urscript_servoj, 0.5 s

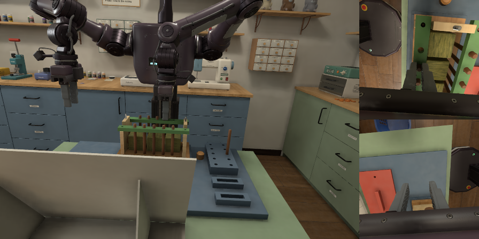R joints 134 51 -129 109 -79 23 51, 460 -276 214, 0 0 -100, -100 0 0, 36. L joints 124 17 -119 115 -60 22 96, 395 36 157, 0 0 -100, 100 -1 0, 9. Torso joints 724. Base. Camera 1146 89 409, -94 0 -33, -2 100 5
servoj([2.3319, 0.8920, -2.2455, 1.8991, -1.3798, 0.4061, 0.8880]) # right
rq_move(171) # right
servoj([2.1713, 0.2883, -2.0769, 2.0111, -1.0405, 0.3862, 1.6702]) # left
rq_move(235) # left
set_torso([0.724])
set_base([0.000, 0.000, 0.0000])

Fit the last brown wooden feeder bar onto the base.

servoj([2.3322, 0.8925, -2.2454, 1.9001, -1.3799, 0.4059, 0.8885]) # right
servoj([2.1939, 0.2993, -2.0602, 2.0143, -1.0577, 0.4150, 1.6663]) # left
rq_move(196) # left
set_base([0.000, 0.000, 0.0002])
